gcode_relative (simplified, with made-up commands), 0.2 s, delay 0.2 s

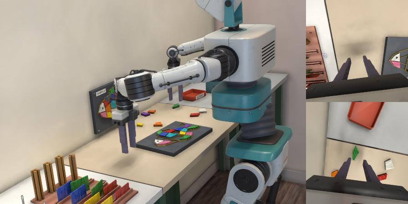R 547 -365 59, 0 1 -100, -100 -4 0, 48. L 401 315 74, 0 0 -100, 3 -100 0, 49. Base. Camera -524 1591 751, 50 -81 -30, -86 -51 -8

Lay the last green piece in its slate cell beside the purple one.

T1 G91 G1 X2.0 Y-4.1 Z-7.9 A0.0 B0.1 C1.0 S48.3
